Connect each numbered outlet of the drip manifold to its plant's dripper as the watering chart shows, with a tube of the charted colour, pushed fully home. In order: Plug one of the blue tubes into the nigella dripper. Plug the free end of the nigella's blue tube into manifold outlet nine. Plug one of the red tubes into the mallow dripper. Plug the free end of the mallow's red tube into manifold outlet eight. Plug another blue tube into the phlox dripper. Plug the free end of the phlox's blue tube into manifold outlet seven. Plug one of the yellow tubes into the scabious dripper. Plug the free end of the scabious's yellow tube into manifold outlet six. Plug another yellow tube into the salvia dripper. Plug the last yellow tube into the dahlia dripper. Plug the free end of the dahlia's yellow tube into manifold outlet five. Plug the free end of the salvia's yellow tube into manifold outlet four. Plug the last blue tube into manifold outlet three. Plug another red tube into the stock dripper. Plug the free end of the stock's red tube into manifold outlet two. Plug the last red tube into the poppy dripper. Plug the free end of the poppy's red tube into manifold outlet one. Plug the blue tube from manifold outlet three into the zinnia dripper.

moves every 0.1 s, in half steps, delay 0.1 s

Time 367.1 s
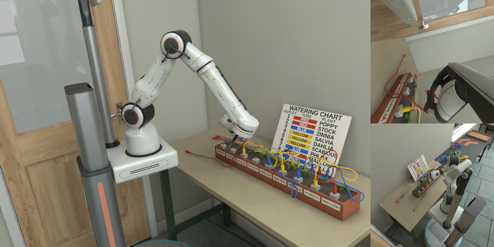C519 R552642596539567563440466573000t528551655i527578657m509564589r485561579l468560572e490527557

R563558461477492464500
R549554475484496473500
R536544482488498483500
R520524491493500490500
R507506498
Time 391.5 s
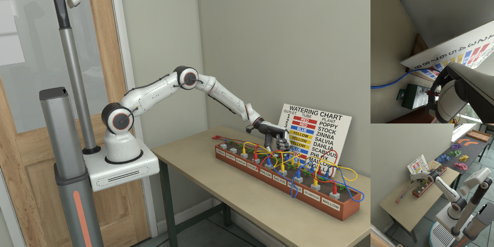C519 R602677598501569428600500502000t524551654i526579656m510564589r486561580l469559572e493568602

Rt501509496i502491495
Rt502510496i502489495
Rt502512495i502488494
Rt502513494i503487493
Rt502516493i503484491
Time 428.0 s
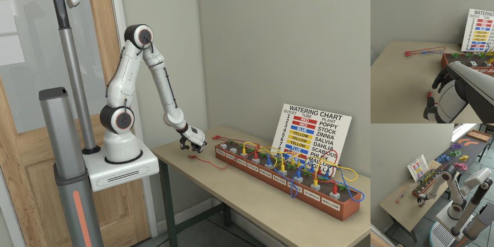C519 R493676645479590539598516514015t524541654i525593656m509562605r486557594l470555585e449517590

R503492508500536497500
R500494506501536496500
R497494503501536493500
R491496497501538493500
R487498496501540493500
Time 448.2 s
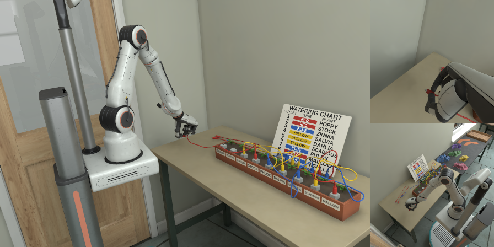C519 R480669676482597519573500569000t526553654i526581656m509565588r486561579l468560572e442518597

hold
hold
R493498504
R487498510
R486498512
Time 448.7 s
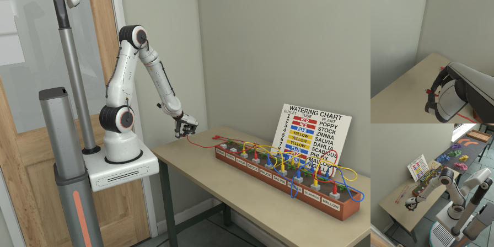C519 R480669677482597519573500569000t526553654i526580656m509565588r486561579l468560572e442518598

R487500510
R486500512
R487498510
R492498506
hold
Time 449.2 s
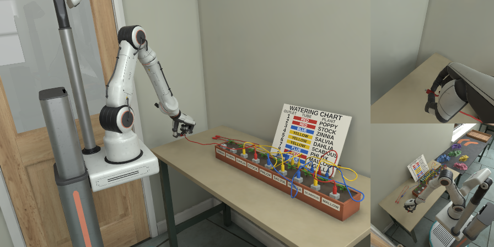C519 R476669680482597519573500569000t526553655i526580656m509565588r486561579l468560572e440518599

hold
hold
hold
R492494506
R483492514
R480492517
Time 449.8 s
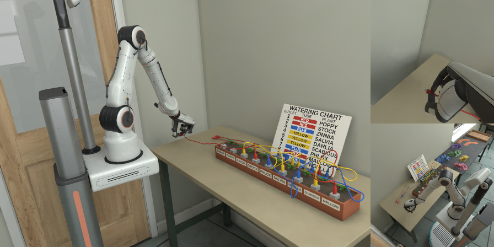C519 R476669681482597519573500569000t526553654i526581656m509565588r486561579l468560572e440518600

R480492517t501507497m500499501
R482492516t501509496i502491495l501499501
R483492514t501507497i502492496
R489494509i501492496
hold
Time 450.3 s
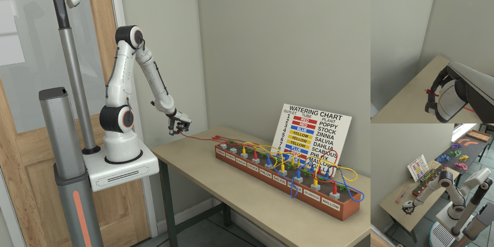C519 R471667687482597519573500569000t526553654i526581656m509564589r486561579l469559572e437518601

hold
hold
R496498504499504496500
R490498510494506494500
R486498512493506493500t501509496i502491494
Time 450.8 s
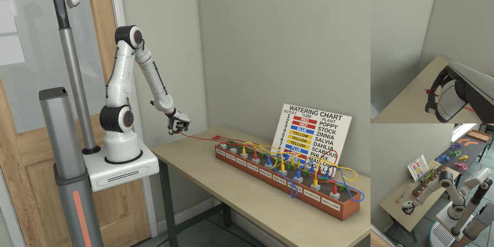C519 R470667688483597519573500568000t526553655i526580656m509564589r486561579l469559572e436518601

R486498512493506493500t501511495i502488493
R486498512493504493500t502513494i503487492
R486498512493504493500t502515493i503485491
R489500509494504494500t502516492i503483490
Rt502517492
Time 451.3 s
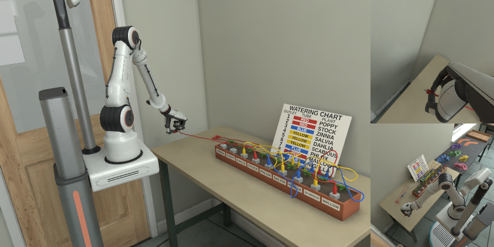C519 R467667691490599513577500564000t526553654i526580656m509564589r486561579l469559572e432518604

hold
R499498499
hold
hold
R511512486500502500500
R525526474501504501500
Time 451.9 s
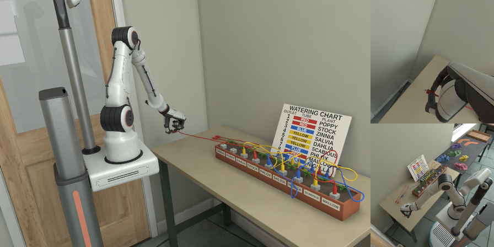C519 R466667691491599511577500563000t525554655i526581656m509564589r486561579l469559572e432519604

R531530468503506503500t502514493i504484490
R528526471506508506500t501513494i503486492
R526524473510508507500t501514493i501484490
R525524474511508505500t502516492i500482489
R525524474511506505500t503514493i503484490
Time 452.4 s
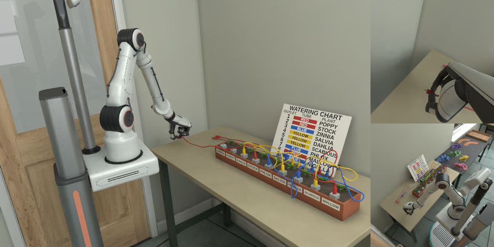C519 R473675685488598516581500559000t525554655i526580656m509564589r486561579l469559572e437521607

R525526471510506507500t502513494i503486491
R526528470509506506500t502514493i503484490
R525528474506504503500t503516492i504483489
R518530481
R507530490
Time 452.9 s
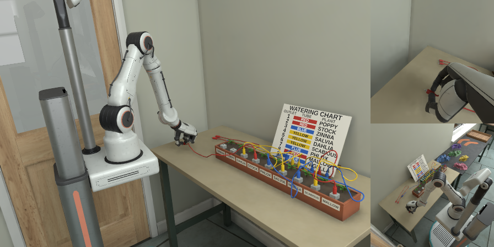C519 R480683678484596525584500555000t526554655i529580656m509564589r486561579l469559572e446526610

R501532493i498482488
R501528493t501513494i496487492
R500518494t501504498i498495497
Rt501499500i501501500
Rt501498500i503501500
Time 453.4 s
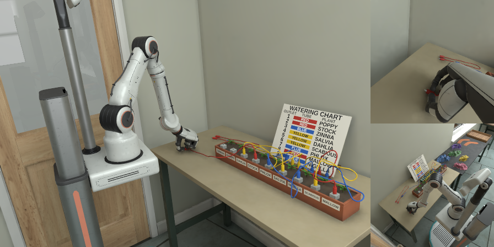C519 R481690677484596525584500555000t525553655i530580656m509564589r486561579l469559572e451531615

Rt500498500i501502500
Rt500497500i501503500
Rt499494500i499506500m500499505r500498503l501498503
Rt499490500i497510501m500499508r500498505l500498505
Ri495508501m500499508r500496506l501496506
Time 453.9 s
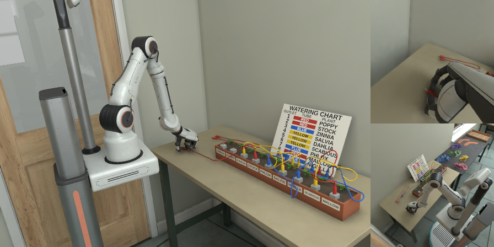C519 R481690677484596525584500555006t525547655i531586656m509563592r486560581l469558574e451531615

Rm499500509r500498508l501498507
Ri497501500m499500508r500499505l501500505
Ri497500500m500500506r500500503l501501504
Rr500500503
Rr500500503l500500502
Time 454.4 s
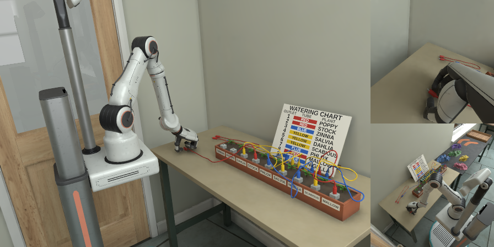C519 R481690677484596525584500555015t525540655i525592657m509562604r486557590l470556582e451531615

R500496497m500500501r500500503l500500502
R501490496r500500502
R503482494
R503478494
R503478491501500501500
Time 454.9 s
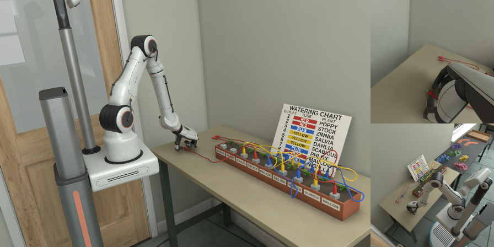C519 R481688676484596525584499555015t525540655i524592657m509562605r486557593l469556585e450530613

R508482486509502506500
R515486476517504511500
R516488471521504515500
R515488473521504515500
R515490473520504514500
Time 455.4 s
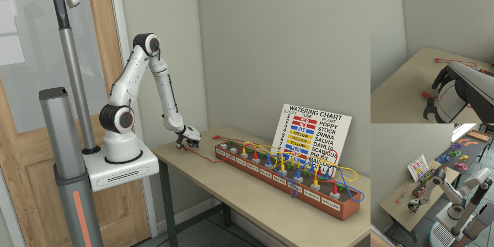C519 R484683672478590537585500552015t525540655i524592657m509562605r486557593l470556585e454528607

R515490476519504512500
R510494484511504508500
R503496491506502503500
hold
hold
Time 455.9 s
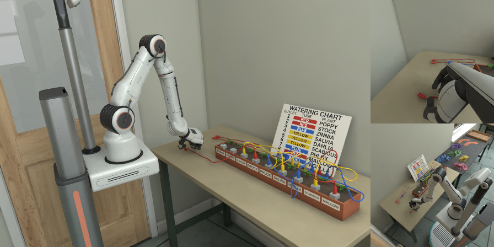C519 R487681669473584547587500550015t525540655i524592657m509562605r486557593l470556585e461530603

hold
R490510516501512501500
R479520530501522501500
R474526536499526499500
R476526530499526499500
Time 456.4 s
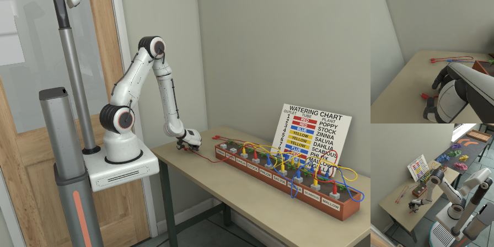C519 R484684673477583550591500541015t525541655i524592657m509562605r486557593l470556585e459532608

R483526517500518500500
R494524503
R501518499
R500514497
Ri500501500
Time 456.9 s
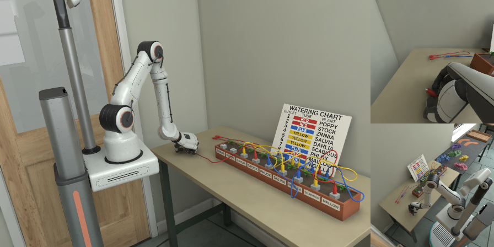C519 R482691677483583552595500531015t525541655i525591656m509562605r486557593l470556585e456537618

Rt499503500i500498500
Rt499505500i500496500
hold
Ri500496501
Rt499502500i500496501
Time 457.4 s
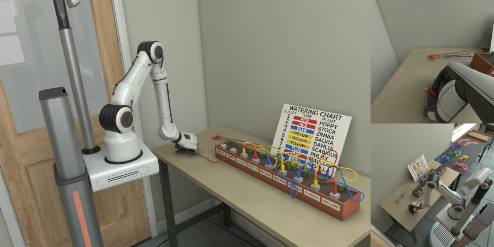C519 R482691677483584552595500531009t526544655i525588656m509562605r486557593l470556585e456538619

Rt499503500i500496501
Rt499503500i500495500
R496506499t499504500i500495500
R496506499500500500500i500495500
Rt499503500i500496500
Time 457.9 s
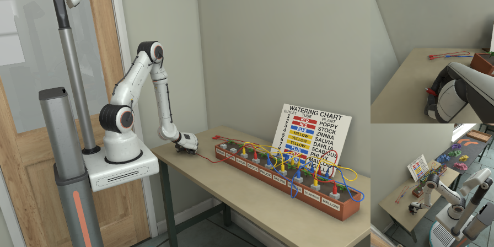C519 R482691677483584552595500531002t525548654i526582656m509562605r486557593l470556585e456538619

Rt499502499i500497499
Rt500508497i502492496m500500497r500501497l501500497
Rt501514494i503487493m500500495r500500496
Rt501515494i503486493r500500496l501501496
Rm500500496r500500496l501501496
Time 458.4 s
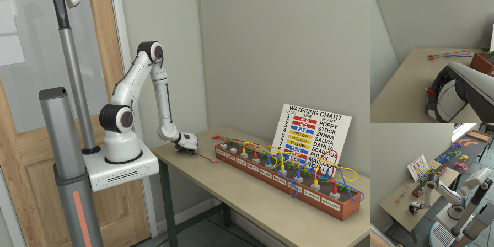C519 R482691677483584552595500531000t526550653i527579656m509562601r486557590l470556582e456538619

Rm500500496r500500496
Rm500500496r500501496l500501497
Rm500500496r500501496l500501497
Rm500500496r500501496l500501497
Rm500500496r499501496l500501497
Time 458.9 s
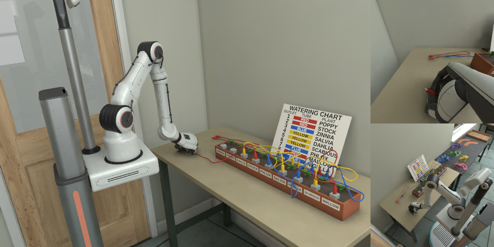C519 R482691677483584552595500531000t526550653i528579656m509562594r486558584l470558576e456538619

Rm500501496l500501497
Rt501516494i502485492r499502498l500501497
R501496499t501517493i502483491m500502498r500502498
R501488499
R499474499i498484491r500501499
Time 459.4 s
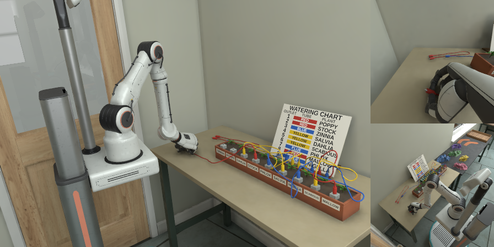C519 R482691677483584552595500531000t524551653i531579657m509564589r486560580l469559572e456538619

R500458497499500499500t502512495i498488493m500500499r499501498l500500499
R517438488490506493500t502508497i499490495
R535420475483512489500t502511496i503488494r500501499
R542410468479514488500t502513495i502486492l501500501
R542412465477514489500t502515494i503484491r500500501
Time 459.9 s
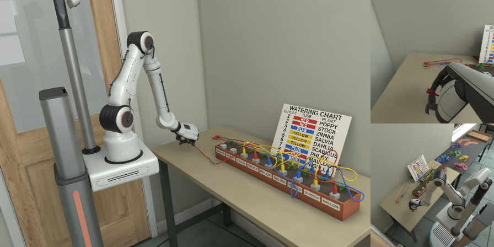C519 R486678674489587547596498526000t524551654i526580657m509564588r485561578l468560571e448525608

R538418464479512490500t503517492i503482489
R539422463481510490500t503518492
R537428458484510490500
R539430454484508490500
R537430450483508492500t503517492m500500501
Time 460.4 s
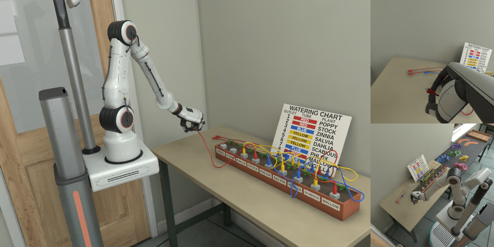C519 R498656663502595532598493516000t524552653i526580657m509564588r486561580l469560572e434512587

R537426447483508492500
R539422440483508492500
R539420434483508492500
R538416429484508493500
R538414426483508495500
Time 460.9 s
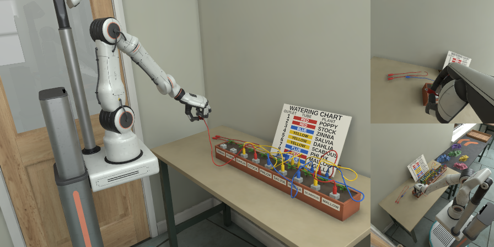C519 R509634645511598517599487510000t524551653i526580657m509564589r486561580l469560572e422508568

R541414426482506496500
R541416429482506496500
R545416427482506496500
R547416426483506497500
R550418426483506497500
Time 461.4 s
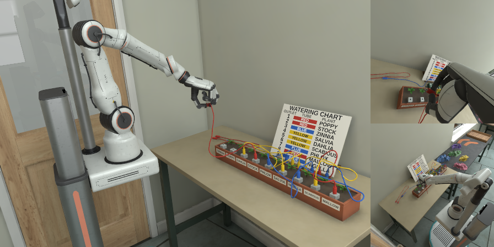C519 R519613627515599504599485506000t524552653i526580657m509564589r486561580l469560572e408509555

R552422426482506499500
R557428421482506499500
R559434418482506499500
R562442416482506499500
R568450413482506499500
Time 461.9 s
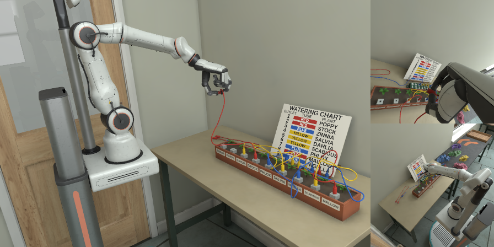C519 R533593606515598489599485504000t524552653i526580657m509564589r486561580l469560572e404509556

R571460410482506499500
R571468407482506499500
R573478407482506499500
R575486408482504499500
R581494411482504499500
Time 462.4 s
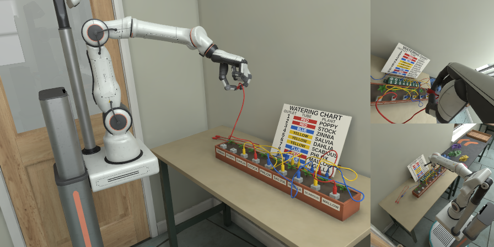C519 R553583578513595472599487501000t524552653i526580657m509564589r486561580l469560572e413508562

R583502414482506499500
R589514422482504499500
R594526435482504499500
R598540450482504499500
R598554467483502500500
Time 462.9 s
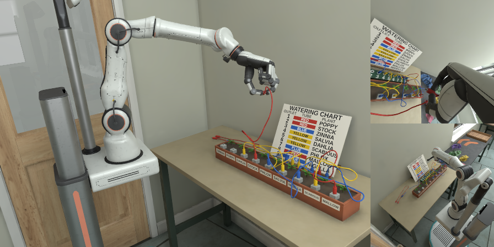C519 R577586557508590457600490499000t524552653i526580657m509564589r486561580l469560572e435509566

R593568490483500500500
R586580511483500500500
R573586534483500500500
R559590551484498499500
R541592564486498500500
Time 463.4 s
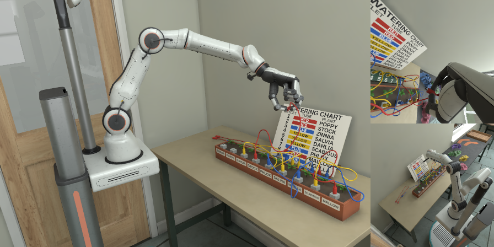C519 R600606558503584445600495499000t524552653i526580657m509564589r486561580l469560572e464521571

R528594572486498500500
R517596578487498499500
R508596578489496500500
R501596574490496502500
R496596571492498500500t502515494i503483490
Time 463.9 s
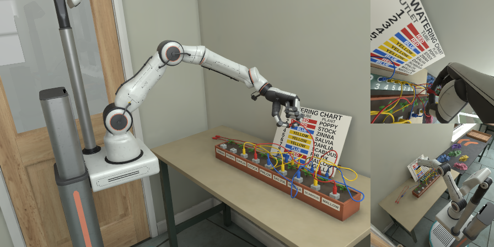C519 R606632577502577436600498501000t524552653i526580657m509564589r486561580l469560572e481536583

R490600565492498500500t502513495i503485492m500500499r500501499
R487602560492498500500t502514494i503484491
R487600551494498500500t503516493i504482489
R487590543494498500500t503517492
R488576533
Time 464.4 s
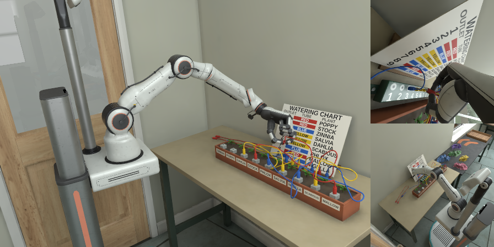C519 R604659594501572431600499501000t524551654i526579657m509564588r486562579l469560572e489554596

R489560526497498500500t502515493i503483490
R493538513t503516493i504482489
R494518506t502512495i503486492
Rt501509497i502489494l500500499
Rt501507498i502491495
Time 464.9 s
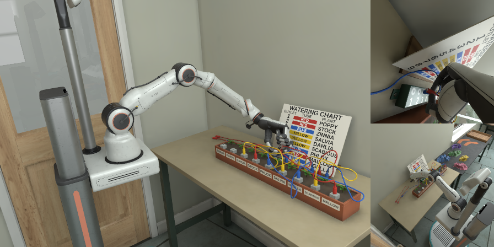C519 R602671599502570429600500502000t524551653i526580657m509564588r486562579l469560572e492564601

R499500499
Rl501500501
R499498499
hold
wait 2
R497504486486500500500
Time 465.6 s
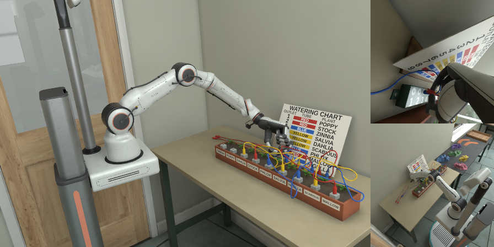C519 R602671599502571429600500502000t524551654i526580657m509564588r486562579l469560572e492563601

R495508476475500500500
R495508482480500500500t502509496i502490494m500500501
R497500492491500497500t502511495i502488493
Rt502510496i502489494
Rt501508497i501491495
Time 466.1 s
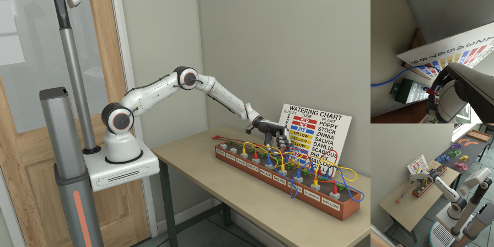C519 R602672595502561421600500502000t524551654i526580657m509564589r486562579l469560572e493568603

R499498499499500501500
hold
hold
R497510500t501507497
R497522503t501506498i501493496
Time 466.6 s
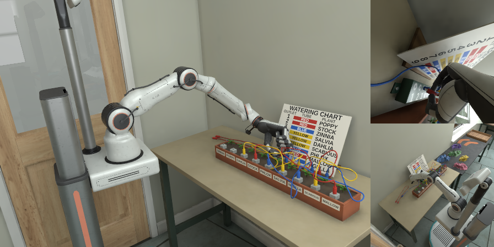C519 R602672595501561420600500502000t524551654i526580657m509564589r486562579l469560572e493568603

R497522503t501505499i501494497
R497512500t501504499i501495498r500499500
R499506496m500500501r500499501l501499501
R501502496t501503499i501496498m500499502r500499502l501499502
R501500499m500499503r500499503l501499503
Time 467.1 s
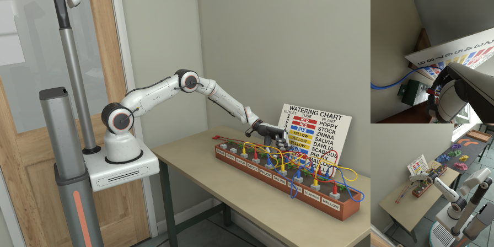C519 R601676595501561420600500502001t524550655i526580658m509564589r486561579l469560572e494572604

R499500504m500499503r500499503
R497500509m500499503l501499502
R497500509m500500503r500499502l501499502
R499500507m500500503
R499500507r500499502l501500502
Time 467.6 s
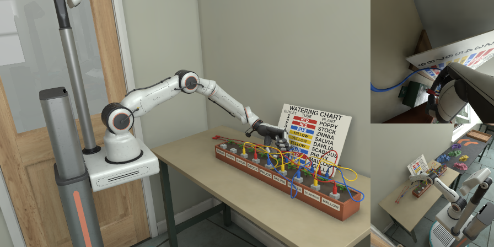C519 R602677597501561420600500502000t524550655i526580658m509562594r486560584l470557576e494573605

hold
R499498501
hold
Rr500500499l500500499
R499498499t501505498i501495497m500500498r499501498
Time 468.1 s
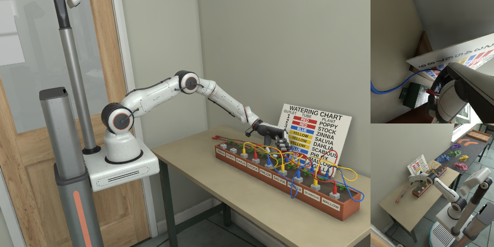C519 R602677598501561420600500502000t524550655i526580658m509562596r486559586l470557578e494573605

R500496492i501494497m500501496r499501497l500501497
R501494484t501506498m500500496r500501496
R502494480t501504498i501495497m500501497l500501497
R504498479t500503499i500496498m499500500r500501499l501500499
R501502484t501503499m500500502r500500502l501500502
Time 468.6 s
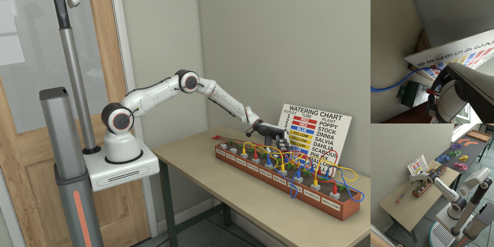C519 R602676596501561420600500502000t524550654i526580658m509563592r486560582l469558575e494572604

R498504493m500499504r500499503l501499503
R499504499
R496502501
R494500503t501505499i501495498m500500499r499501499l500500499
R494500506i501494497m500501498r499501498l500501498
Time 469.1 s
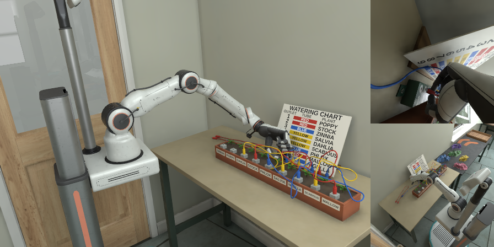C519 R602677594501561420600500502000t524549654i526580657m509562595r486559584l469557577e494572603

R496502507t501505498m500501497r500501497l500501497
R497502509t501506498i501493497m500501497r500501497
R499498510m500501497r500501497l500501498
R499498510
R497498509
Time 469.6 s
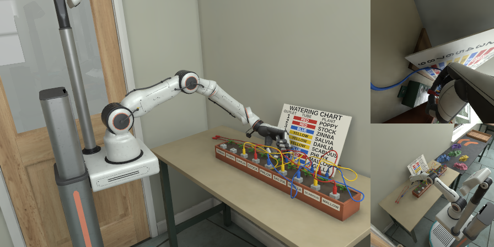C519 R602677596501561421600500502001t524550655i526580658m509564591r486560581l469559573e494573604

R497498509
hold
hold
hold
R499500504t502509496i502490495l501500500
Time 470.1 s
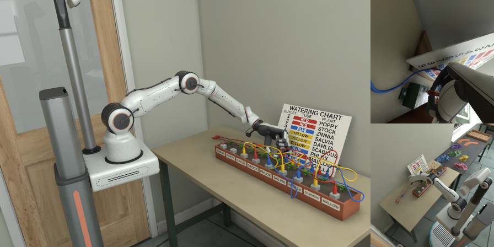C519 R602677597501560420600500502001t524550655i526580658m509564590r486561580l468559573e494574605

Rt502510496i502489494
R497500506
hold
Rm500500499r500501499
hold
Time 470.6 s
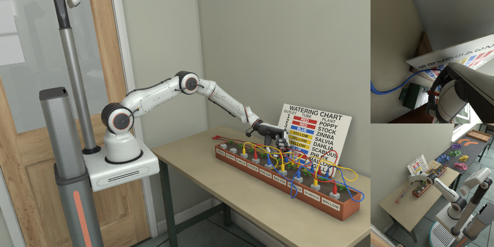C519 R602677598501560420600500502000t523550655i526580658m509564589r486561580l469559572e494574605

hold
R497502503t503516492i503483490m500499502r500500501l501500501
R497504503t504524487i505476485
R497506503t505526486i506475483m500500501
Ri506475483r499500499
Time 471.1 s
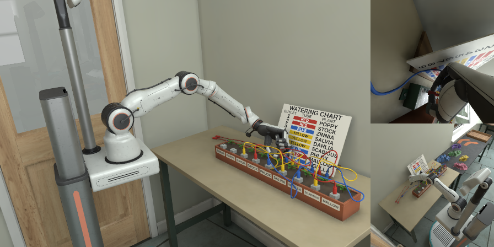C519 R602677598501560420600500502000t523551654i526579657m509563590r486561580l469559573e494574605

Rl500500499
hold
Rm500500499
hold
hold
R494504503t506526486i506474483
